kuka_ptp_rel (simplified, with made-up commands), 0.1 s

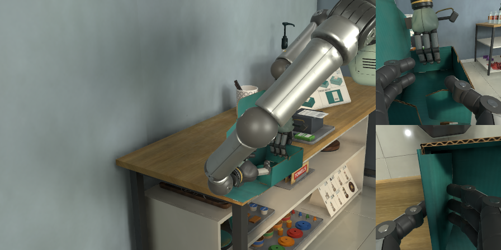R joints 80 21 -117 100 -61 -15 80, 423 -88 797, -1 0 -100, 4 100 0, 21, tips 0 -19 144, 23 20 146, 0 20 146, -23 20 146. L joints 27 48 -72 75 -30 60 93, 400 111 834, -2 -100 -4, -98 3 -20, 40, tips 0 17 143, 23 -40 146, 0 -40 146, -23 -68 146. Torso joints 806. Base. Camera -365 1400 1473, 61 -73 -32, -77 -63 -4

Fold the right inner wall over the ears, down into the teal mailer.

R: PTP_REL {A1 -0.32, A2 2.55, A3 0.30, A4 1.37, A5 2.65, A6 -0.35, A7 -2.14}
R: GRIP(3.6)
R: SET_thumb({thumb_x 0.0, thumb_y 1.5, thumb_z -0.2})
R: SET_middle({middle_x 0.0, middle_y -0.9, middle_z -0.1})
L: GRIP(41.6)
